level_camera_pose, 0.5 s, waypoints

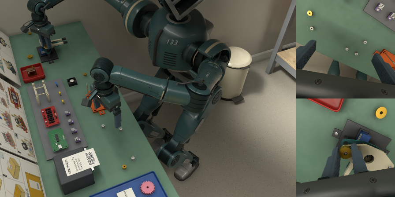R -477 932 1250, -1 100 0, -88 -1 48, 22. L -130 848 737, 0 100 0, -66 0 75, 110. Base. Camera 1839, 1 72 69, 100 -2 0
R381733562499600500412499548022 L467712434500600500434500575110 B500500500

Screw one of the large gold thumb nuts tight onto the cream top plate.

R381733563500600500423500564012 L468712434
